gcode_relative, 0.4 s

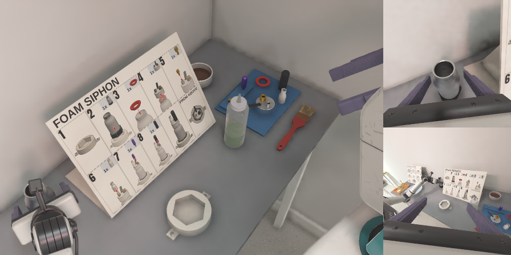R 320 -194 389, 52 68 -52, 62 -71 -32, 128. L 663 355 71, 77 -3 -64, -4 -100 0, 104. Base. Camera 77 333 909, 51 -37 -78, -60 -80 -1

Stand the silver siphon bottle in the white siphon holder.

T2 G91 G1 X0.3 Y-0.4 Z0.0 A0.0 B0.0 C0.0 S36.7
